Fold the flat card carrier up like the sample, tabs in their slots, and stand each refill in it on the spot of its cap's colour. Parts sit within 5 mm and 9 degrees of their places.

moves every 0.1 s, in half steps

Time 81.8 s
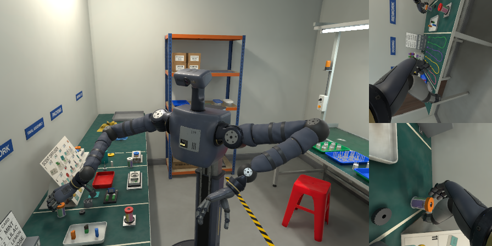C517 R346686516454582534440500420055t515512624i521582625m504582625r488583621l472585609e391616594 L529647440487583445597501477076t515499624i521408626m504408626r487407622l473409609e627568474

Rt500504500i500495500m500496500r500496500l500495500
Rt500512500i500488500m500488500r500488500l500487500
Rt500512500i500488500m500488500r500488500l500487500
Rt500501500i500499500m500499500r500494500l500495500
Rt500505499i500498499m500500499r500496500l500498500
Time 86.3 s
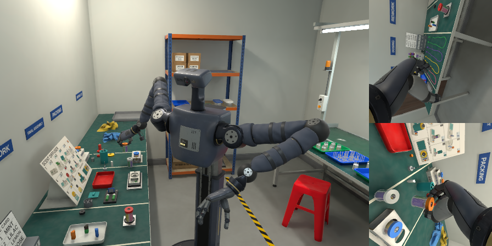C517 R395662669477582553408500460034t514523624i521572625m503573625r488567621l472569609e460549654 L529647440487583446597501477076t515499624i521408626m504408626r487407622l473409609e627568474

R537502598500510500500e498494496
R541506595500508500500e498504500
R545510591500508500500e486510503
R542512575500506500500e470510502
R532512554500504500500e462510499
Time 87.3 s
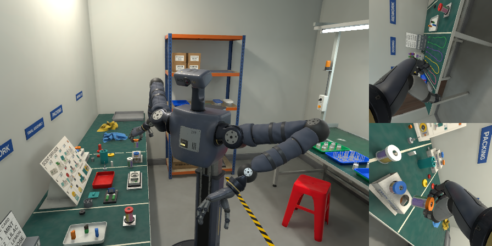C517 R408665695481582554406500467034t515523624i521572625m503573625r488567621l472569609e454551654 L530647440486583445597501477076t515499624i521408626m504408626r487407622l473409609e627568474

R498504500500506500500
R498508502498514498500
R498510500496518498500
R498510500496522498500
R498512500494524496500
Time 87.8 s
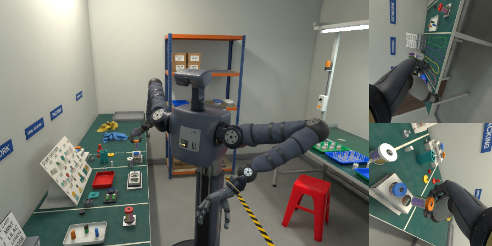C517 R408667696491584553402501482034t516523624i521572625m503572625r488567621l472569609e452552653 L529647440486583445597501477076t515499624i521408626m504408626r487407622l473409609e627568474

R498514502494524496500
R498514502496524498500
R498512502496524498500
R498512502496524498500
R498514502496522496500
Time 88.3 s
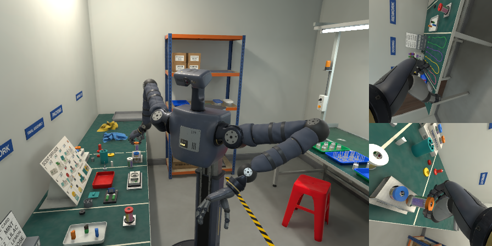C517 R408671696505587550400503505034t516523624i521572625m503572625r488567621l472569609e444553652 L529647440486583445597501477076t515499624i521408626m504408626r487407622l473409609e627568474

R498514504496522496500
R498514502496524498500
R498516502498518498500
R498520502500510498500
R500518504t500515496e478518500
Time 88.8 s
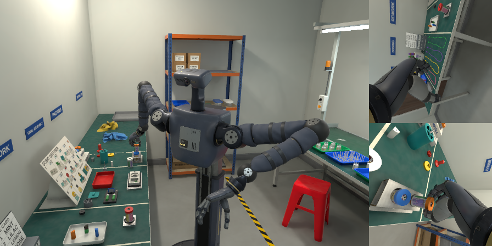C517 R408676697514588546402505520034t516523624i521572625m503572625r488567621l472569609e435556650 L529647440486583446597501477076t515499624i521408626m504408626r487407622l473409609e627568474

R500516504502502500500
R500516498510500499500
R497520490518500497500
R497524486520500495500
R499526486518500495500
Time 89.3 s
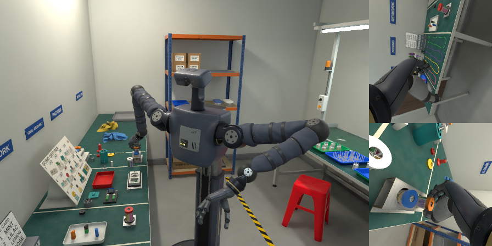C517 R408681695517581556402505521034t515523624i521572625m503573625r488567621l472569609e424562646 L529647440487583446597501477076t515499624i521408626m504408626r487407622l473409609e627568474

R501526492512500497500
R502522498506500500500
R502516500
R502512500
R500506500
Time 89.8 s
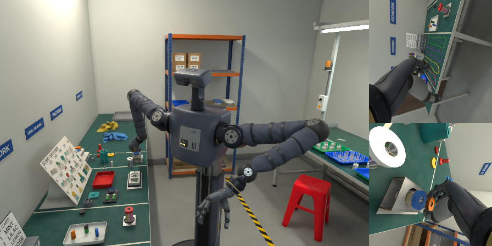C517 R408686695517578560402505522034t515523624i521571625m503572625r488567621l472569609e419569645 L529647440486583446597501477076t515499624i521408626m504408626r487407622l473409609e627568474

R500504498500500498500
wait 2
Rt500507498i500496499m501497499
R500502500t501500500i501500500m500499500
Rt500499500i500502500m500501500r500502500l500502500
Rt500498500i500503500m500503500r500503500l500503500
Rt500497500i499504500m500504500r500505500l500505500
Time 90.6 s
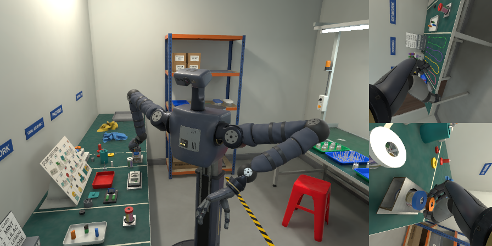C517 R408686695518578560403506522038t515521624i521574625m503574625r488569621l472570609e419569645 L529647440486583446597501477076t515499624i521408626m504408626r487407622l473409609e627568474

Rt500491500i500508500m500508500r500511500l500512500
Rt500484500i500515500m500515500r500517501l500520499
Rt500478500i500522500m500520500r500525500l499523496
Rt500482501i500515501m501517500r500519500l500516496
Rt500489500i500509500r500512499
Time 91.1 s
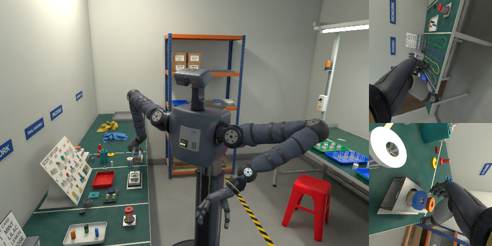C517 R408686695518578559403506521083t515498625i521596625m503596625r488595622l471597606e419569645 L529647440487583445597501477076t515499624i521408626m504408626r487407622l473409609e627568474

Ri500503500l501503499
Rm500501500
hold
hold
R500498500
hold
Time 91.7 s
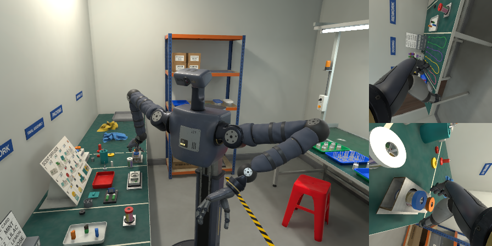C517 R408686695518578560403506522090t515494624i521599625m504599625r488599621l472599605e419569645 L529647440487583445597501477076t515499624i521408626m504408626r487407622l473409609e627568474

R500492498
R500482498
R500468496
R497450490
R499432484e525432484
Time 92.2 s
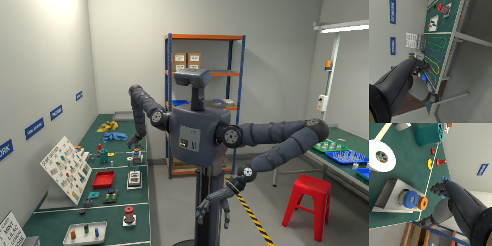C517 R407677693518578560403506522090t515494624i521599625m504599625r488599621l472599605e422561644 L529647440487583445597500477076t515499624i521408626m504408626r487407622l473409609e627568474

R499420480
R500414474
R502414468
R506424467
R506438473
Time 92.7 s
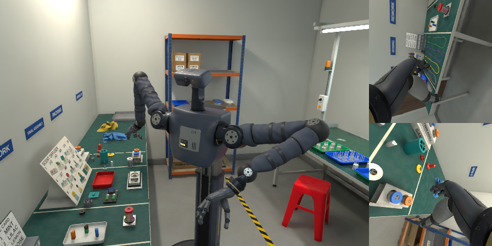C517 R408655685518578560403506522090t515494624i521599625m504599625r488599621l472599605e431540635 L530647440487583445597501477076t515499624i521408626m504408626r487407622l473409609e627568474

R503460482
R501484492
hold
hold
hold
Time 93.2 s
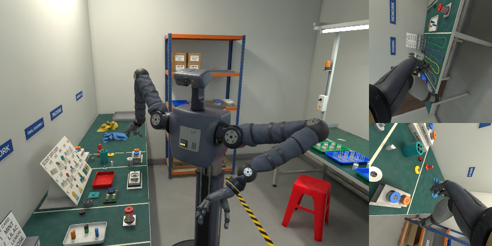C517 R408651684518578560403506521090t515494624i521599625m504599625r488599621l472599605e434535632 L529647440487583445597501477076t515499624i521408626m504408626r487407622l473409609e627568474

R500500500
hold
hold
hold
hold
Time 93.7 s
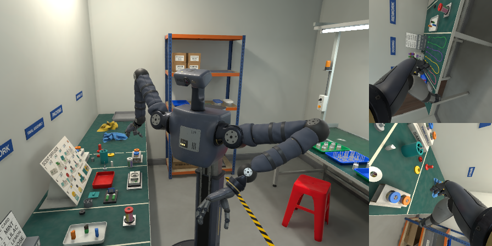C517 R408651684518578560403506522090t515494624i521599625m504599625r488599621l472599605e434535632 L529647440487583445597501477076t515499624i521408626m504408626r487407622l473409609e627568474

hold
hold
hold
hold
hold
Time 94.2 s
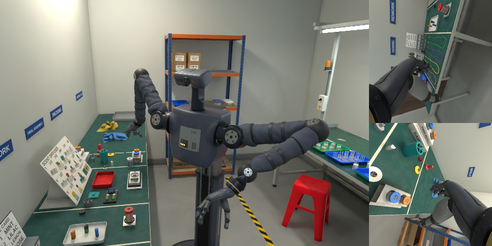C517 R408651684518578560403506522090t515494624i521599625m504599625r488599621l472599605e434535632 L529647440487583446597501477076t515499624i521408626m504408626r487407622l473409609e627568474

done
